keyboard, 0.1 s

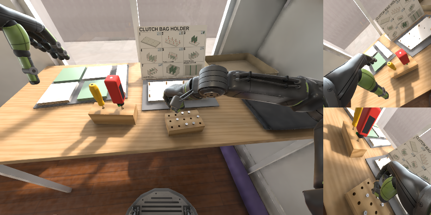R 40 362 331, -4 100 5, -63 -7 78, 0, tips 18 35 106, 19 53 108, 6 44 65, -10 41 58, -21 41 52. L -279 149 282, 0 100 0, 0 0 -100, 96, tips 15 12 123, 21 -106 124, 4 -106 125, -13 -107 122, -28 -104 102. Base. Head 0 47. Camera 455, 0 73 68, 100 0 0

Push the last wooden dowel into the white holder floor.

R> f4 w24 thumb 1 1 0 middle 0 1 0
